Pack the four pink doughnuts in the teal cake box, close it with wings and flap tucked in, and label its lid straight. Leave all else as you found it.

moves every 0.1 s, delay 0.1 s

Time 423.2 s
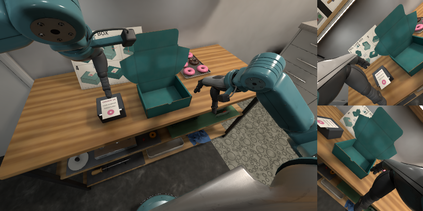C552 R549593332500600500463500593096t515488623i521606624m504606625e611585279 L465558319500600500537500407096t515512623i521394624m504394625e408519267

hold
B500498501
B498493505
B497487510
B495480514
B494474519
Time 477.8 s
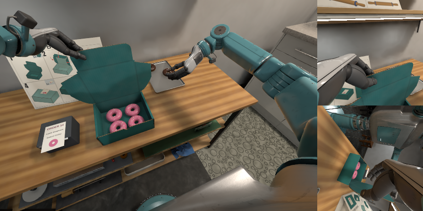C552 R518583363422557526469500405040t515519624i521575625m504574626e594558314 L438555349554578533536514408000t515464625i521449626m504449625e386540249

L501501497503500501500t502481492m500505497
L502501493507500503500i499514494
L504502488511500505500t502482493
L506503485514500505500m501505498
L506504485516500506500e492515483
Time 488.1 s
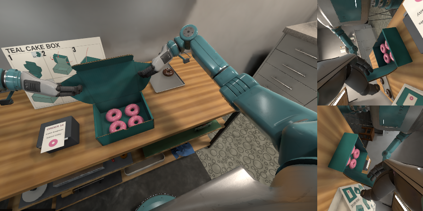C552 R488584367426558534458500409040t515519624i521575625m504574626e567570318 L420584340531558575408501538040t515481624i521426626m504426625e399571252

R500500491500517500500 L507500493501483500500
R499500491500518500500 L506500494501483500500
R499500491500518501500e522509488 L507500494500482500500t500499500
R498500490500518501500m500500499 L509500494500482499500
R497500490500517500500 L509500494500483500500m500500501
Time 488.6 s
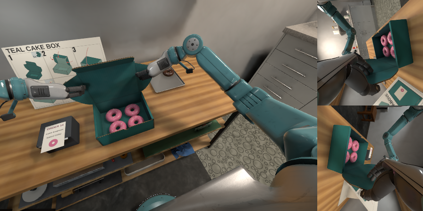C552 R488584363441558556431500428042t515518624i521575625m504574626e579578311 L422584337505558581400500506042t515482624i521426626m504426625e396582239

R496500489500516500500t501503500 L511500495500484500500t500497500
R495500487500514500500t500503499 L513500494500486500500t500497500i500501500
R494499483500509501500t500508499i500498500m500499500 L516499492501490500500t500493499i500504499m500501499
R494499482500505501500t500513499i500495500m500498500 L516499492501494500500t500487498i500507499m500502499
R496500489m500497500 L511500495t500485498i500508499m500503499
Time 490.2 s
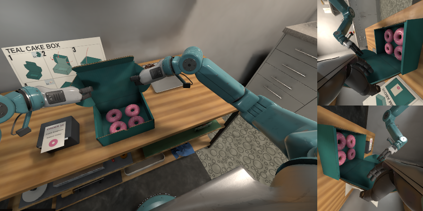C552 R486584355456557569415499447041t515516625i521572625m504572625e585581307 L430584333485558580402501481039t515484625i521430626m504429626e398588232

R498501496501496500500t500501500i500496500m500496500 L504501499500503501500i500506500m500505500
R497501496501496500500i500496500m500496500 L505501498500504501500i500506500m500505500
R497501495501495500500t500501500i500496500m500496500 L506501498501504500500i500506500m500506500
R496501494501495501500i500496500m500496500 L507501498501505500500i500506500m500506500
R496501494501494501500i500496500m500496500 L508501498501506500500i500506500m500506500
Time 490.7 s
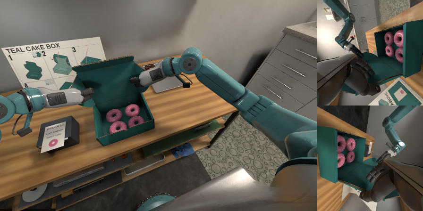C552 R484584352450556566420500440036t515514624i521566625m504566625e585581307 L432584332490556582401500488031t515484625i521439626m504437626e398588231

R496501494501494501500t500502500i500496500m500496500 L507502498501505500500i500506500m500506500
R496501495501495500500i500496500m500496500 L507502498501505500500i500507500m500506500
R496501495500496500500i500496500m500496500 L506501498501504500500i500507499m500506499
R497501496500496501500i500496500m500496500 L505501499500503500500i500505499m500506499
R497501496500496501500i500496500m500496500 L504501499500503500500t501490499i500503499m500500499
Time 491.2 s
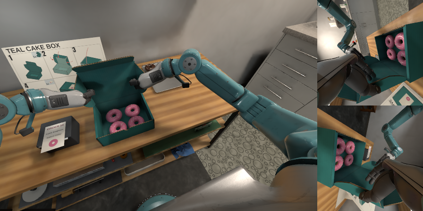C552 R483584349444555562426500433032t515512624i521560625m504560625e584581307 L436584331497555584400500496023t515486625i521449626m504447625e398588231

R497501497500497500500i500495500m500496500 L504501499501503500500t501485498i499504498m500500499
R498501498500498500500i500495500m500496500 Lt501481497i499506497m500501499
R499501498i500495500m500496500 L502501499500501500500t501484497i499506497m500502499
R502505493502500502500i500495500m500496500 L504505493502501500500t501486497i500506498m500504499
R505511486504500503500t500507500i500499500m500501500 L507511486505501500500m500504499
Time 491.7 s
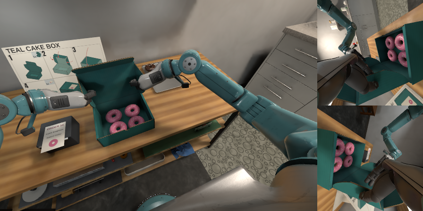C552 R482585348441554561428500431026t515512625i521553626m504554625e584582307 L438585330500554584400500499006t516473623i520455623m504449624e398589231

R508517480505500505500t500511499i500498498m500500499 L508516480507500500500i500505499
R508521479506499506500t501516498i500496497m500499499 L509521479508500500500t501489498i499506498m500503500
R508524480506499506500t502517497i500494497m500497498 L509524480509500500500i498507497
R508526481506500506500t502513498m500498499 L508526482509500500500t503489498
R507528483506500506500t502512498i499495499m500496499 L507529484508501500500t504489498i499507497
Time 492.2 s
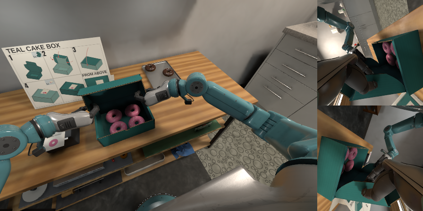C552 R486594338437541565428500430009t514525623i521547622m504551623e594587296 L441594320499541591400500499003t513472624i520455624m504454623e400595216

R505529485506500506500 L507530486508501500500t505489498
R504528489506500505500t502509499i499496500m500496500 L505528490507500500500
R503524492505500504500i500495499m500497500 L504524493506500500500
R502515496502500503500t502510498i500493497m500496500 L503515496
Rt502511498i499492496m500496500 L502507498501501500500
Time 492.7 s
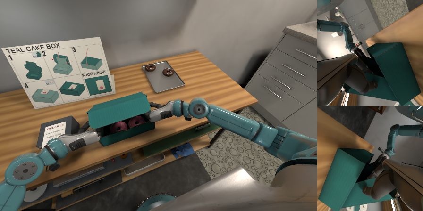C552 R488606332434528569428500431003t514528623i521545624m504546623e600592285 L443606314499528596400500499002t513472624i520456623m504454623e404599201

R499503500500500500500t502512498i499493497
hold
R499501499
Lt506488497
hold
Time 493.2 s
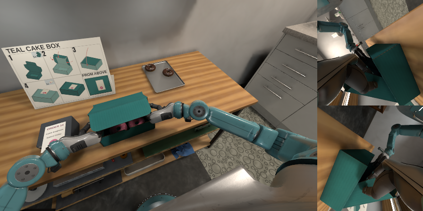C552 R489607332434527570427500431001t513528624i521544623m504543623e600592283 L444607314499527596400500499002t513472624i520456623m504454623e405600200

Lt505490498i500505498
R500501499 Lt502496499i500502499
R501501499 L502501499t500501500i499500500
R502501499t504512497 Lt500501500i500499500m500499500
R503501498 Lt500501500i500497501m500497500
Lt500501500i500496501m500496500
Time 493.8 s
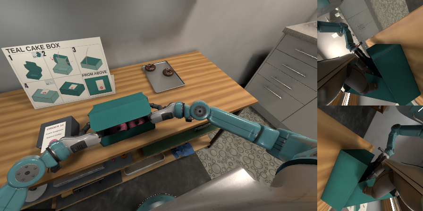C552 R490607332434527570427500431000t514528624i521544623m504543623e601592283 L444607314499527596400500499006t513476624i520457623m504453623e405600200

Lt501503500i500493502m500494501
L502500494t502508500i501476503m500483502
L506500486t502513500i501465499m500478502
L510499477t502515500i500470499m500477501
L512498471t501515500i500478499m500483500
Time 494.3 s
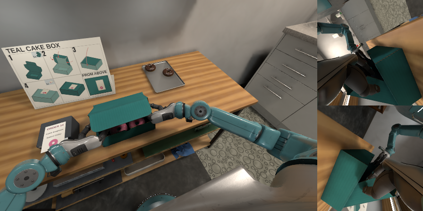C552 R490607332434527570427500431000t514529624i521544624m504544624e601592283 L446607310499528596400500499039t514486624i521431625m504433625e405599197

L508497467t500516500i500484501m500481500
L501496467t500515500i500484501m500481500
Rt505511497i498492496 L482495475t500511499i500488500m500485500e482475473
L461493485t500504500e475469480
L456487495496495496500t500499500e476470489
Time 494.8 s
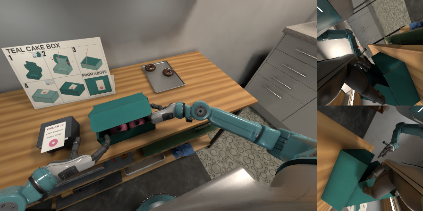C552 R490607332434527570428500431000t514529624i520544623m504544624e601592283 L443605294500528596400500500088t515508624i521405625m504405625e401592182

R500501500500499500500 L463480503492488492500t500497500e481477496
L477478508490485489500t500496500e496497503
L489479511490483488500t500497500e512518509
L494479513489482488500e519528518
L494477515487480486500
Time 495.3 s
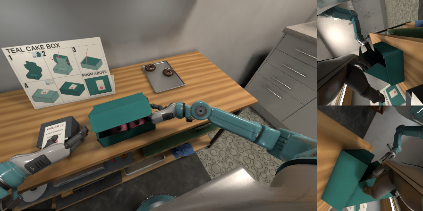C552 R490607332433527569428500431000t514529623i519544623m504544624e601592283 L429595297484544588404514475085t515504624i521403625m504404625e395586181

L494477515486479485500
L495477515486479485500
L497478516487479485500
L502480516486479485500
L510483516486480486500
